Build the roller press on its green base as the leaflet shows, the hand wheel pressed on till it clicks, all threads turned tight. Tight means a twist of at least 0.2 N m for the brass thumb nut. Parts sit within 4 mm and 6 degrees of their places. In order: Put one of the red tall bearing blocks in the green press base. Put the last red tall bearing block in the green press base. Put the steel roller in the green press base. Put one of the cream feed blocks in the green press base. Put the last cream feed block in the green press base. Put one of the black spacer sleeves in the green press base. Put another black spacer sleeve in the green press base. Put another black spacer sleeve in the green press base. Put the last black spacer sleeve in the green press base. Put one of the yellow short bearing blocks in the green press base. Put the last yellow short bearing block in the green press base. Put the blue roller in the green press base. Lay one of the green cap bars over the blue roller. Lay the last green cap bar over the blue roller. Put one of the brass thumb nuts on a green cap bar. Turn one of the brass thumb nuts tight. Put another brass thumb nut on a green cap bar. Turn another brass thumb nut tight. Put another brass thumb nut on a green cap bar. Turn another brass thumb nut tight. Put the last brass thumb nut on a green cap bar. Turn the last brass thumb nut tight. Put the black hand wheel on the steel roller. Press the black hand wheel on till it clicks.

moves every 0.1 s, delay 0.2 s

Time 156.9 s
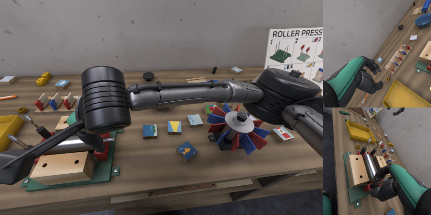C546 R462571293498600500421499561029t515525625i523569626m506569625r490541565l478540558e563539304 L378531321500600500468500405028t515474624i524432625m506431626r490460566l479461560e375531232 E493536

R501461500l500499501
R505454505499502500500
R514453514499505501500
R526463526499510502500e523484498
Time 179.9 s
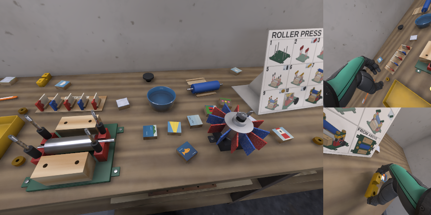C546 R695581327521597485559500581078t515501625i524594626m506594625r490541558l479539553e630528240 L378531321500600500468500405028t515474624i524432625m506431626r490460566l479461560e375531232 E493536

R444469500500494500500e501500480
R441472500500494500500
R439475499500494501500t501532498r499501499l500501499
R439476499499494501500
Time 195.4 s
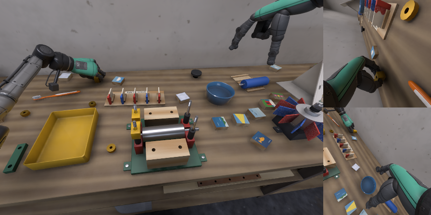C546 R565532343500600500448500585096t515491624i524603625m506603625r490540566l479539560e624519261 L424586393492577564401500488016t515468624i524437625m507437625r490460561l479460556e414550281 E493536

Lr500499497l500499498
hold
hold
Lt502472489r499499499l500499498
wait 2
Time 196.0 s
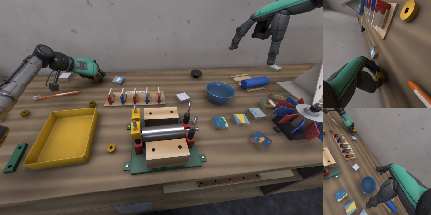C546 R565532343500600500448500585096t515491624i524603625m506603625r490540566l479539560e624519261 L423586393492577564401500488016t515468624i524437625m506437625r490459557l479459553e414550281 E493536

Lr500499499
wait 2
L500498500
L500490500
L499481499500498500500
L498476493501491500500
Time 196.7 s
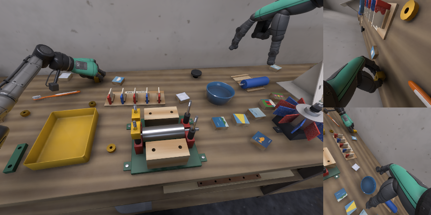C546 R565532343500600500448500585096t515491624i524603625m506603625r490540566l479539560e624519261 L424586393492577564401500488016t515469624i523437625m506437625r490458556l478459551e414550281 E493536

L498479485500482501500
L498488477500474501500e463515466
L499495474500471500500
L501505478501476499500
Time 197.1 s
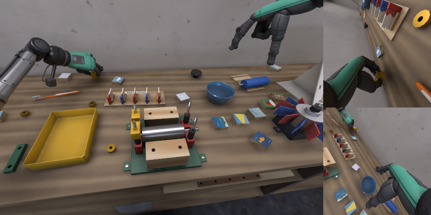C546 R565532343500600500448500585096t515491624i524603625m506603625r490540566l479539560e623519261 L423579391487577563402500480016t515469624i523437625m506437625r490458556l478459551e407552275 E493536

L502511485501483499500
L502516492500491500500
L501516497
L500513500
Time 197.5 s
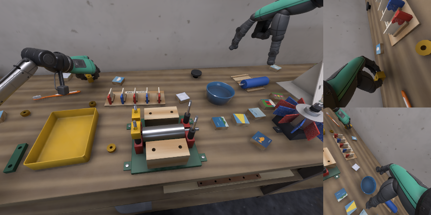C546 R565532343500600500448500585096t515491624i524603625m506603625r490540566l479539560e624519261 L422579381465577554416500446016t515469624i523437625m506437625r490458556l478459551e397557265 E493536

L500509500
hold
L501501499
hold
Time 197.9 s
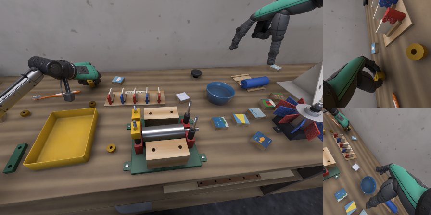C546 R565532343500600500448500585096t515491624i524603625m506603625r490540566l479539560e624519261 L422585381463577553418500443016t515469624i523437625m506437625r490458556l478459551e398559264 E493536

hold
R508502507 Lt501479493i499510497m500512495r500499500
R517506516 Lt500493498i500504499m500504498r500499500
R528511527e497500503 L500499500t500501500i500499500m500499500r500501500
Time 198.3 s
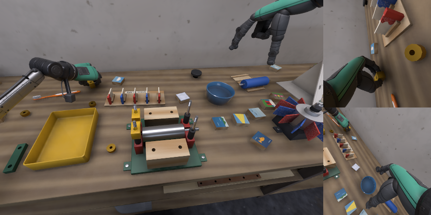C546 R565532343500600500448500585096t515491624i524603625m506603625r490540566l479539560e624519261 L422586381463577553418500443016t515469624i523437625m506437625r490458556l478459551e397559264 E493536

R537514535e496498507 Lt500501500i500498500r500501500
R544515540 Lt500501500i500498500m500498500
R545516542 L500498500500499500500t500501500i500498500m500498500
R544516541 L500490500500498499500t500506500i500495500m500494500r500500501l500501501
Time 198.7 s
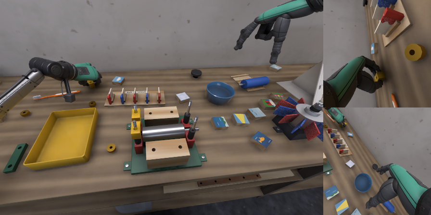C546 R575536353500600500447500585096t515491624i524603625m506603625r490540566l479539560e623519263 L422585381463577553418500443020t515471624i524436625m506436625r490458556l478459551e397559264 E493536

R541515539 L500483500500496497500t500511500i500489500m500489500r500502503l501502503
R532512530 L498483501499491494500t500515500i500485500m500485500r500501506l501502505
R521508520 L498488502498486491500t500517500i500483500m500483500
R510503509 L498490502498480487500t500518500i500482500m500483500r500500503
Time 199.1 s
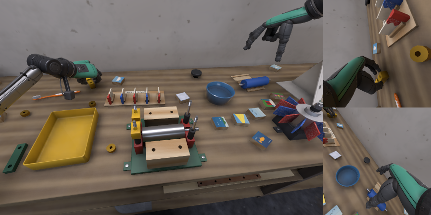C546 R593543370499600499447500585096t515491624i524603625m506603625r490540566l479539560e618519271 L422582381463577552419501441032t515477624i524430625m506430625r490459557l478460552e397558264 E493536

L496491502497475484500t500518500i500482500m500483500r500500502l500500502
L496493502497472482500t500518499i500483499m500483500r500500502
R500500500 L496493503497471481500r500500502l500500502
L496495503497471481500r500500502l500500502
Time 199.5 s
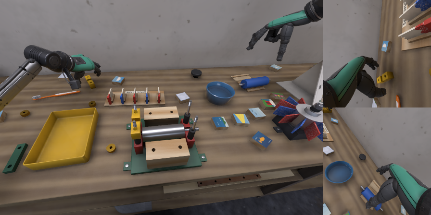C546 R599545375500600500447500585096t515491624i524603625m506603625r490540566l479539560e615519275 L421578381466585540438511422076t515498625i524407626m506408626r490460563l479461556e399558266 E493536

L495494503497470480500r500500502
L496495502496470480500e509498510
L495495501496470481500e509496510
L495496501497471481500
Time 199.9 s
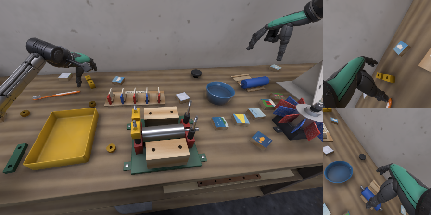C546 R599545375500600500448500585096t515491624i524603625m506603625r490540566l479539560e615519275 L420576382478595523479519404096t515510623i524396625m506397625r490460565l478461559e404559269 E493536

L495496502497471481500
L495496501496471481500
L496496501496472482500
L496497501497478486500
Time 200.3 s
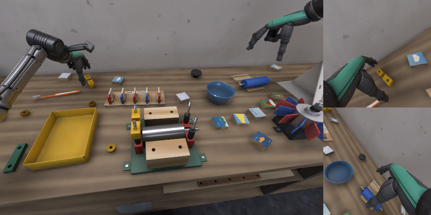C546 R599545375500600500448500585096t515491624i524603625m506603625r490540566l479539560e615519275 L418574382499599513525513404096t515510623i524396625m506396625r490460566l478461559e408558273 E493536

L497498500498485491500
L499498500500493496500
L499499500500497499500
hold
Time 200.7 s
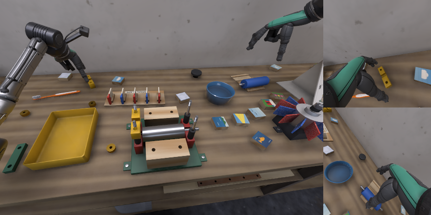C546 R599545375500600500448500585096t515491624i524603625m506603625r490540566l479539560e615519275 L418573382516598511555500417096t515510623i524396625m506396625r490460566l478461559e412556277 E493536

hold
L501506505500501500500
L502513510
L502520511
